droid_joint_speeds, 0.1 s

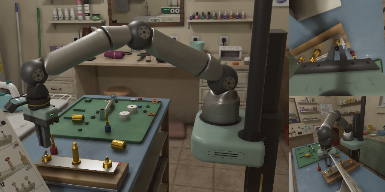R joints -28 55 24 56 -20 72 -20, 567 428 108, 0 0 -100, 93 -36 0, 14. Torso joints 525. Base. Camera 48 1176 538, 24 -92 -32, -97 -24 -3

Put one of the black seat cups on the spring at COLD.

[0.00, 0.05, -0.02, 0.04, -0.01, -0.09, 0.01, 0.91, 0.000, 0.000, 0.000, 0.00]
